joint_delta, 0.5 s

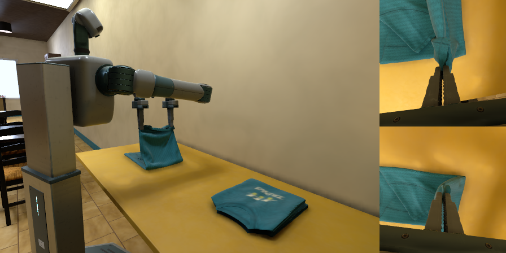R joints 83 28 -82 102 -95 101 93, 590 -124 1041, -3 -9 -100, -34 -94 9, 5. L joints 87 11 -89 126 -93 88 95, 380 -49 1045, -3 -8 -100, -34 -94 9, 4. Torso joints 800. Base. Camera -543 -919 1293, 85 49 -18, 50 -87 3

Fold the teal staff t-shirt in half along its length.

R500504501505500499501495 L501497500500500501503496 B518548500
